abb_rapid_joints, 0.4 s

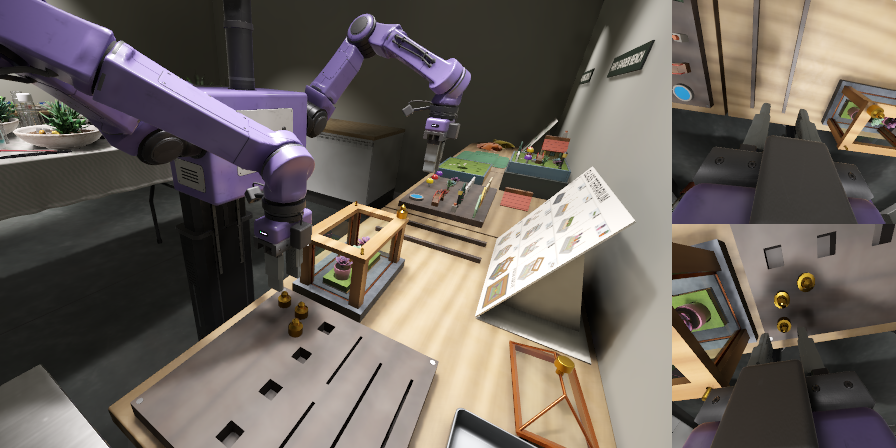R joints 147 49 28 131 -50 -71 76, 385 -221 65, 0 0 -100, 2 -100 0, 38. L joints 161 27 17 104 -10 -80 47, 483 257 201, 0 0 -100, 2 -100 0, 38. Torso joints 748. Base. Camera 689 -560 392, -47 77 -43, 84 54 7
T_ROB_R: MoveAbsJ [147.1,49.1,28.3,131.1,-50.4,-70.7,75.8], vmax, fine, tool0;
T_ROB_R: g_MoveTo 37.9;
T_ROB_L: MoveAbsJ [160.6,26.9,17.4,103.8,-10.4,-79.5,47.0], vmax, fine, tool0;
T_ROB_L: g_MoveTo 38.2;
Set_torso [747.5];
Set_base [0.0,0.0,0.0];

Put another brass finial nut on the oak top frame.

T_ROB_R: MoveAbsJ [146.2,48.9,28.1,131.2,-51.7,-69.6,76.0], vmax, fine, tool0;
